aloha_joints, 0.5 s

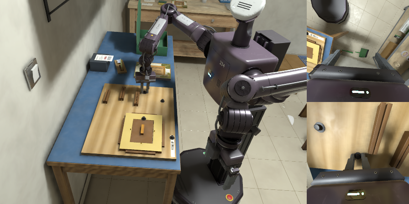R joints 119 63 -131 122 -71 3 -119, 389 -280 32, 1 0 -100, 99 -10 0, 20. L joints 8 137 -7 110 -74 44 110, 361 453 260, 0 0 -100, 0 100 0, 110. Torso joints 666. Base. Camera 711 820 874, -25 -74 -63, -96 28 6
[0.143, 2.389, -0.126, 1.916, -1.299, 0.775, 1.912, 1.00, 2.082, 1.104, -2.286, 2.135, -1.234, 0.053, -2.078, 0.18, 0.666, 0.000, 0.000, 0.000]

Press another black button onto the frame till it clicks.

[0.143, 2.389, -0.125, 1.916, -1.299, 0.775, 1.912, 1.00, 2.081, 1.103, -2.286, 2.134, -1.233, 0.053, -2.078, 0.00, 0.665, 0.000, 0.000, 0.000]
